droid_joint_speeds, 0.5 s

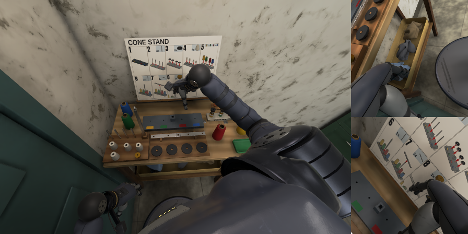R joints 19 44 -10 126 32 -97 38, 489 -310 208, 0 0 -100, 98 -17 0, 96, tips 15 -12 123, 23 106 124, 6 106 125, -10 40 67, -21 39 63. L joints -15 14 -25 123 20 -88 -38, 267 97 -22, -13 25 -96, -34 90 28, 96, tips 15 12 123, 21 -106 124, 4 -106 125, -13 -107 122, -28 -104 102. Torso joints 737. Base. Head -33 52. Camera 113 -41 661, 52 -33 -79, -54 -84 0

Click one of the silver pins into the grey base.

[0.52, -0.31, -0.40, -0.20, -0.17, -0.25, 0.07, 0.38, 0.001, 0.045, 0.003, 0.001, -0.053, 0.002, 0.000, -0.045, 0.000, 0.000, 0.000, 0.000, -0.003, 0.002, -0.005, 0.00, 0.00, 0.00, 0.00, 0.00, 0.00, 0.00, 0.00, 0.000, 0.000, 0.000, 0.000, 0.000, 0.000, 0.000, 0.000, 0.000, 0.000, 0.000, 0.000, 0.000, 0.000, 0.000, 0.000, 0.000, 0.000, 0.000, 0.00, 0.00]
